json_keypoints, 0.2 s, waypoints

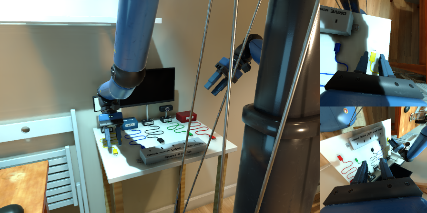R 304 -119 1011, 20 61 -76, 0 78 63, 36. L 401 262 799, -56 2 -83, 3 100 1, 32. Base. Camera -389 386 1225, 87 -36 -33, -38 -93 0
{"right": {"points": [279.7, -192.5, 1102.5, 303.8, -140.4, 993.5, 303.8, -97.0, 1028.4]}, "left": {"points": [467.6, 260.1, 898.4, 401.2, 288.2, 799.1, 399.9, 236.4, 798.8]}, "base": [0.0, 0.0, 0.000]}

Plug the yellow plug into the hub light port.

{"left": {"points": [466.7, 260.9, 896.9, 400.5, 288.3, 797.2, 399.3, 236.5, 797.2]}, "base": [-0.1, -0.2, 0.000]}
